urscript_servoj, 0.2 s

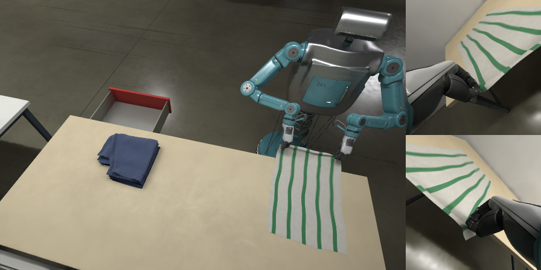R joints 31 41 -55 126 11 -84 62, 414 -160 864, 0 1 -100, 100 1 0, 0, tips 14 46 121, 23 52 125, 4 54 125. L joints 30 34 -55 124 7 -89 62, 414 131 865, 1 0 -100, -100 -1 -1, 0, tips 14 -44 123, 20 -55 125, 4 -51 123. Torso joints 338. Base. Camera 1261 -431 1951, -58 -15 -80, -26 97 1
servoj([0.5357, 0.7097, -0.9616, 2.1956, 0.1980, -1.4734, 1.0897]) # right
rq_move(255) # right
set_thumb([0.014, 0.046, 0.121]) # right
set_index([0.023, 0.052, 0.125]) # right
set_middle([0.004, 0.054, 0.125]) # right
servoj([0.5228, 0.5871, -0.9621, 2.1689, 0.1192, -1.5538, 1.0780]) # left
rq_move(255) # left
set_thumb([0.014, -0.044, 0.123]) # left
set_index([0.020, -0.055, 0.125]) # left
set_middle([0.004, -0.051, 0.123]) # left
set_torso([0.338])
set_base([0.000, 0.000, 0.0000])

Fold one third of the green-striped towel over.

servoj([0.5135, 0.7258, -0.9643, 2.2273, 0.1826, -1.4848, 1.1013]) # right
set_thumb([0.019, 0.069, 0.109]) # right
set_index([0.019, 0.033, 0.116]) # right
set_middle([0.005, 0.045, 0.120]) # right
servoj([0.5008, 0.5949, -0.9699, 2.2046, 0.0992, -1.5773, 1.0887]) # left
set_thumb([0.019, -0.070, 0.109]) # left
set_index([0.019, -0.034, 0.116]) # left
set_middle([0.005, -0.044, 0.120]) # left
